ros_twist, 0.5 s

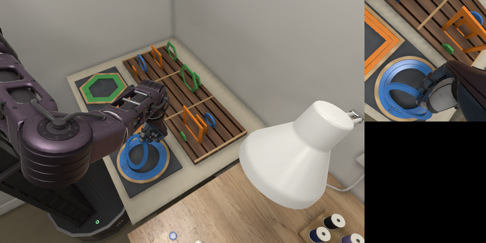R 249 -382 978, -64 18 -75, 72 -19 -67, 2, tips 13 31 104, 20 46 106, 6 46 105, -8 35 47, -18 35 43. Base. Camera 78 -711 1567, 42 40 -82, 68 -73 -1

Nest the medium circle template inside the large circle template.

twist: {linear: {x: 0.033, y: -0.009, z: -0.074}, angular: {x: 0.00, y: 0.00, z: 0.00}}
gripper: {position: 0.000}
thumb: {thumb_x: 0.000, thumb_y: 0.000, thumb_z: 0.000}
index: {index_x: 0.000, index_y: 0.000, index_z: 0.000}
middle: {middle_x: 0.000, middle_y: 0.000, middle_z: 0.000}
ring: {ring_x: 0.000, ring_y: 0.000, ring_z: 0.000}
little: {little_x: 0.000, little_y: 0.000, little_z: 0.000}
cmd_vel: {linear: {x: 0.000, y: 0.000}, angular: {z: 0.000}}
